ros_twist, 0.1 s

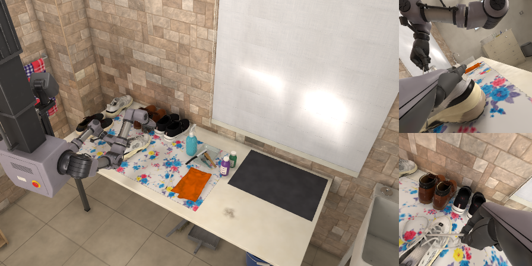R 672 -225 931, -8 24 -97, 95 -29 -15, 0, tips 12 45 124, 21 49 125, 5 45 63, -12 43 56, -28 40 51. L 550 -61 788, -13 -48 -87, -2 88 -48, 30, tips 56 -104 74, 30 -144 96, 5 -153 102, -20 -145 97, -45 -125 82. Base. Camera -801 -1124 2333, 73 25 -64, 35 -94 2

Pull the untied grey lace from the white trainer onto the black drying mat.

right_twist: {linear: {x: -0.016, y: -0.100, z: 0.136}, angular: {x: -0.13, y: -0.16, z: 0.14}}
right_gripper: {position: 0.001}
right_thumb: {thumb_x: 0.000, thumb_y: 0.000, thumb_z: 0.000}
right_index: {index_x: 0.000, index_y: 0.000, index_z: 0.000}
right_middle: {middle_x: 0.000, middle_y: 0.000, middle_z: 0.000}
right_ring: {ring_x: 0.000, ring_y: 0.000, ring_z: 0.000}
right_little: {little_x: 0.000, little_y: 0.000, little_z: 0.000}
left_twist: {linear: {x: 0.000, y: 0.000, z: 0.000}, angular: {x: 0.00, y: 0.00, z: 0.00}}
left_gripper: {position: 0.026}
left_thumb: {thumb_x: 0.000, thumb_y: 0.000, thumb_z: 0.000}
left_index: {index_x: 0.000, index_y: 0.000, index_z: 0.000}
left_middle: {middle_x: 0.000, middle_y: 0.000, middle_z: 0.000}
left_ring: {ring_x: 0.000, ring_y: 0.000, ring_z: 0.000}
left_little: {little_x: 0.000, little_y: 0.000, little_z: 0.000}
cmd_vel: {linear: {x: 0.000, y: 0.000}, angular: {z: 0.00}}
